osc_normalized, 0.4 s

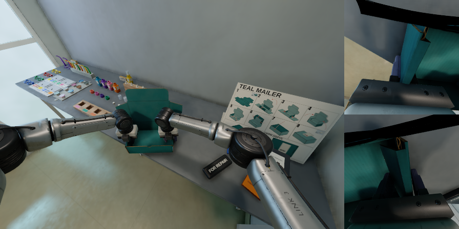R 585 8 791, 0 -14 -99, 4 -99 14, 44. L 577 226 787, 0 1 -100, 3 -100 -1, 8. Head 0 47. Camera 240 0 1353, 68 0 -73, 0 -100 0

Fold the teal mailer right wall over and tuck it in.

[0.001, -0.001, -0.004, 0.000, 0.000, 0.000, 0.79, 0.000, -0.001, 0.000, 0.000, 0.000, 0.000, 0.91, 0.000, 0.000]
